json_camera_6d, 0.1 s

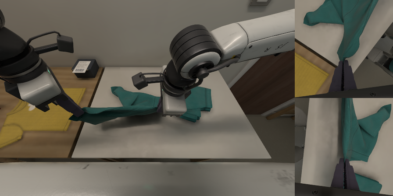R 50 41 396, -8 43 90, 0 -90 43, 3. L -226 43 333, 0 56 83, 68 61 -41, 3. Base. Head 0 54. Camera 1290, 0 -58 -81
{"right": {"position": [0.050, 0.041, 0.396], "rotation": [-0.996, -0.039, -0.075, 0.003, -0.904, 0.428], "gripper": 0.003}, "left": {"position": [-0.226, 0.043, 0.333], "rotation": [0.733, -0.564, 0.380, 0.680, 0.605, -0.413], "gripper": 0.003}, "base": [0.000, 0.000, 0.000], "head": [0.001, 0.950]}

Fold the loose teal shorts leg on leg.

{"right": {"position": [0.050, 0.056, 0.400], "rotation": [-0.996, -0.041, -0.074, 0.004, -0.896, 0.444], "gripper": 0.000}, "left": {"position": [-0.227, 0.061, 0.338], "rotation": [0.756, -0.540, 0.370, 0.655, 0.621, -0.431], "gripper": 0.000}, "base": [0.000, 0.000, 0.000], "head": [0.002, 0.949]}
